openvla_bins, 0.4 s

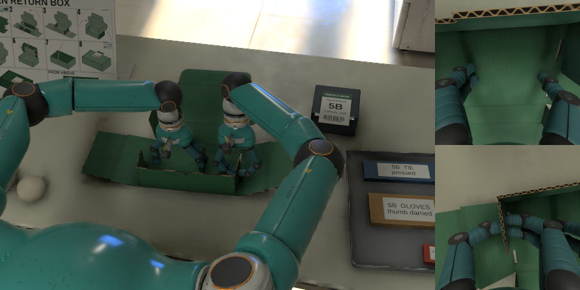R 46 76 1304, 1 87 49, -96 -13 25, 0, tips 0 -11 128, 12 4 130, -12 6 130. L -97 46 1361, 7 66 75, -96 -15 22, 105, tips 0 62 146, 12 -61 147, -12 -59 147. Base. Camera 1061, -6 -66 -75

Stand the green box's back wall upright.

126 127 115 193 134 115 0 128 128 128 128 128 128 128 128 128 128 128 128 128 128 128 179 128 128 128 128 128 128 128 127 128 128 128 128
